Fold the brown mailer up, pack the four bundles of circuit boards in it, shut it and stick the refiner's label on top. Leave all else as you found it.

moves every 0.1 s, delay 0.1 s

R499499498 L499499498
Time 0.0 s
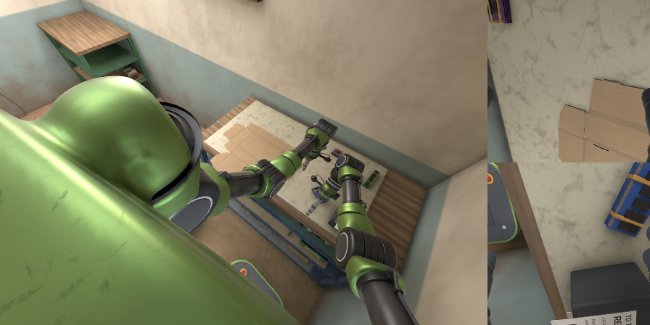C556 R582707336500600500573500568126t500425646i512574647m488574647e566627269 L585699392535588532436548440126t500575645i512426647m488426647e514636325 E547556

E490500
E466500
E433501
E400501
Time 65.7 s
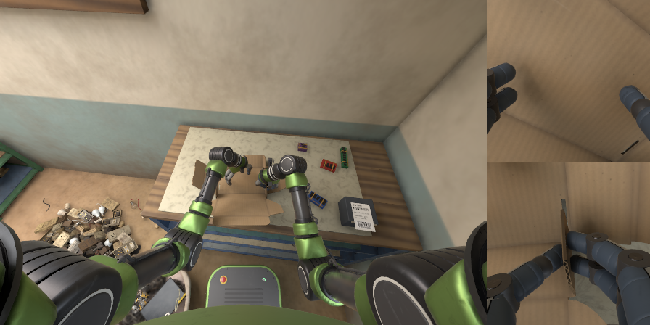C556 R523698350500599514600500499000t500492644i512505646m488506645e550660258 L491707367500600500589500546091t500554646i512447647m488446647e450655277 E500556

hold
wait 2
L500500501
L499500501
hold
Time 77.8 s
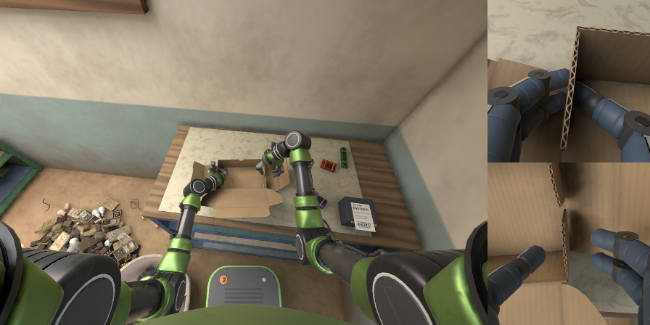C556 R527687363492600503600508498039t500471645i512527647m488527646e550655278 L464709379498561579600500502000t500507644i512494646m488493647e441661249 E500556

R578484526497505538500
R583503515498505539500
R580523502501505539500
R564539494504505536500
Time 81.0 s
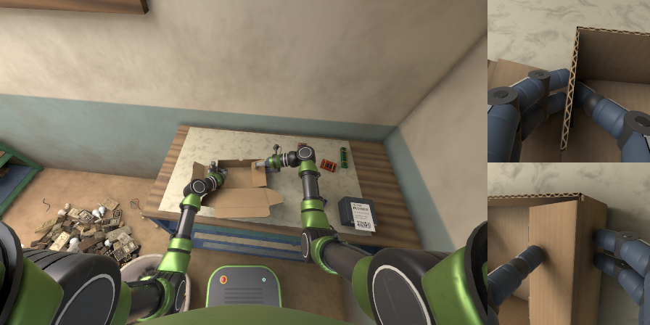C556 R519701376454585527589543515042t500469646i512528647m488528647e554655278 L464709379498561579600500502000t500507644i512494646m488493647e441661250 E500556

R499505502504501497500t500507498i500495499m500495499
R497512506510502492500
R498516509516504488500
R499517510518506485500
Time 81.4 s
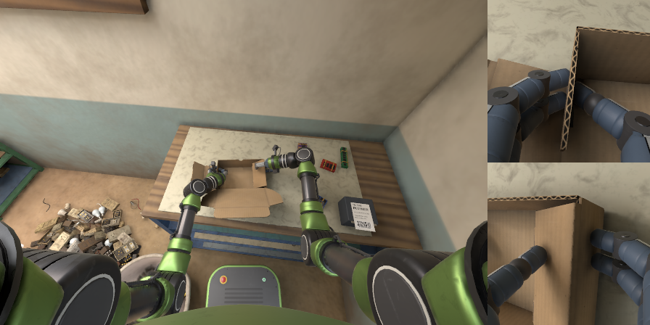C556 R519702377459585533591538516036t500473645i512526646m488526646e553655277 L464709379498561579600500502000t500507644i512494646m488493647e441661250 E500556

R501514509519508485500t500502500
R502511507519509484500t500503500i500496500m500496500
R502508503519510485500t500504499i500495499m500496499
R502506500519511485500t500507499i500496499m500496499
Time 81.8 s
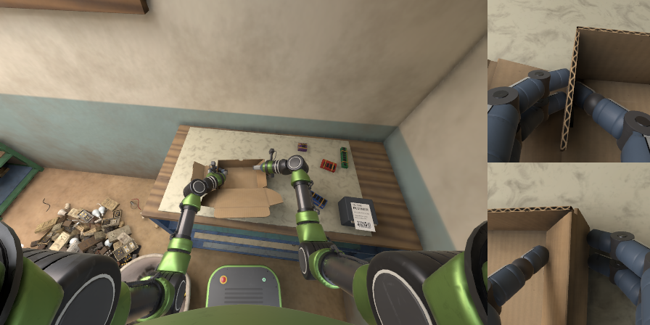C556 R520707381477582553597518514031t500475644i512523646m488523646e551658269 L464709379498561579600500502000t500507644i512494646m488493647e441661250 E500556

R501505499517511487500t500508498i500496499m500496499
R501504499514510489500i500496500m500496500
R501503499510507493500t500508498i500496499m500496499
R502502500505504496500t500509498i500496499m500496499
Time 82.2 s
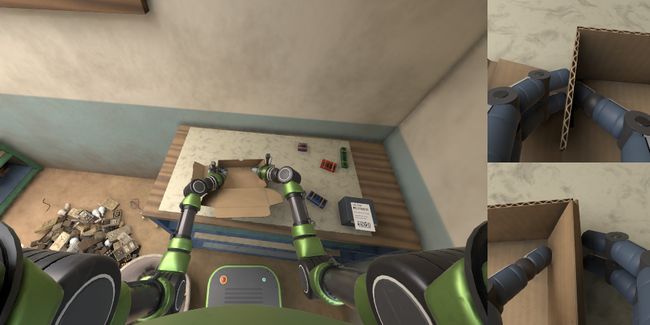C556 R521708381495573569600503505024t500478644i512519645m488519645e550660259 L464709379498561579600500502000t500507644i512494646m488493647e441661250 E500556

Rt500510498i500495499m500495499
Rt500510498i500495499m500495499
Rt500511497i500494499m500495499
Rt500512496i500493498m500494498
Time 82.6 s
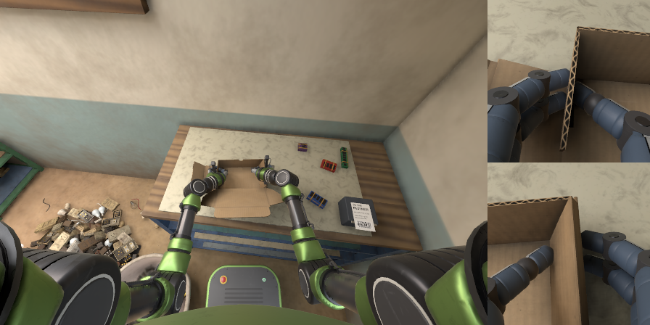C556 R521708381498571571600500503020t500480644i512517645m488517645e550660257 L464709379498561579600500502000t500507644i512494646m488493647e441661250 E500556

Rt500513496i500492498m500493498
Rt500514496m500492498
Rt500515495i500491497m500492498
R501501501501501500500t500515495i500490497m500491498
